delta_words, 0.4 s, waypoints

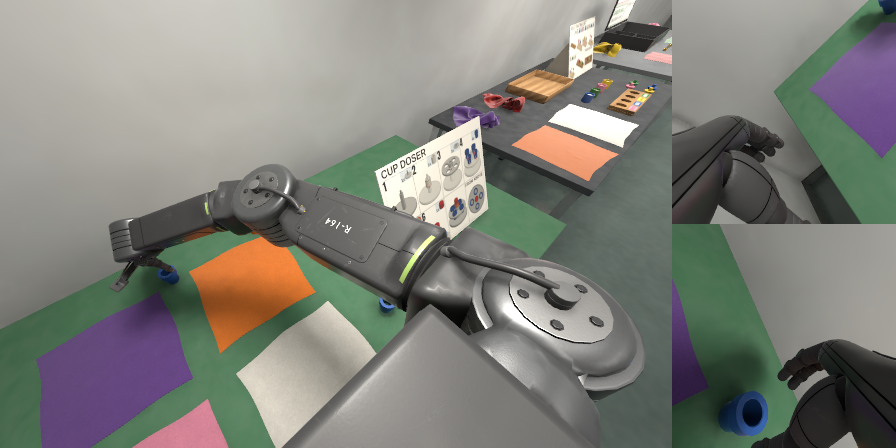R -430 541 354, 10 98 18, -89 0 45, 58, tips 12 4 105, 20 74 105, 5 74 105, -9 34 55, -18 33 50. L -532 467 -113, 0 100 0, 64 0 -77, 81, tips 13 10 103, 18 -89 104, 3 -90 105, -11 -90 102, -24 -88 86. Base. Head -40 48. Camera 1467, 0 74 67, 100 0 0

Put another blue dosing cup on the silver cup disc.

R down 10 cw 1 close 8t501504500i500498500m500499500r500500500l500500499 L left 1 down 1 tipaway 0 B500500500
